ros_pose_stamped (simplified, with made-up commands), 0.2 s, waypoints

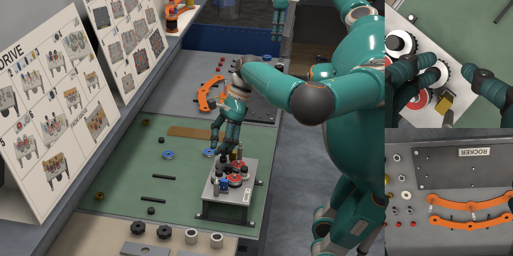R 321 -296 253, 0 0 -100, -1 100 0, 126, tips 0 -75 146, 12 74 147, -12 74 147. L 420 343 138, 28 32 -91, 59 -80 -10, 26, tips 0 22 145, 12 -21 147, -12 -21 146. Base. Camera 216 1522 919, 20 -83 -52, -97 -23 0
right_pose: {position: {x: 0.3211, y: -0.2957, z: 0.2527}, orientation: {x: -0.004, y: 1.000, z: 0.000, w: 0.002}}
right_gripper: {position: 0.1261}
right_thumb: {thumb_x: 0.0000, thumb_y: -0.0749, thumb_z: 0.1456}
right_index: {index_x: 0.0115, index_y: 0.0736, index_z: 0.1467}
right_middle: {middle_x: -0.0115, middle_y: 0.0736, middle_z: 0.1467}
left_pose: {position: {x: 0.4196, y: 0.3429, z: 0.1385}, orientation: {x: -0.930, y: -0.297, z: -0.184, w: 0.112}}
left_gripper: {position: 0.0257}
left_thumb: {thumb_x: 0.0000, thumb_y: 0.0219, thumb_z: 0.1454}
left_index: {index_x: 0.0115, index_y: -0.0208, index_z: 0.1465}
left_middle: {middle_x: -0.0115, middle_y: -0.0210, middle_z: 0.1463}
base: {forward: 0.0000, left: 0.0000, turn_left: 0.000}

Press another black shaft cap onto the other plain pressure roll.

right_pose: {position: {x: 0.3210, y: -0.2956, z: 0.2529}, orientation: {x: -0.004, y: 1.000, z: 0.000, w: 0.002}}
left_pose: {position: {x: 0.4188, y: 0.3432, z: 0.1334}, orientation: {x: -0.930, y: -0.297, z: -0.184, w: 0.112}}
left_gripper: {position: 0.0258}
left_thumb: {thumb_x: 0.0000, thumb_y: 0.0218, thumb_z: 0.1454}
left_index: {index_x: 0.0115, index_y: -0.0209, index_z: 0.1464}
left_middle: {middle_x: -0.0115, middle_y: -0.0211, middle_z: 0.1462}
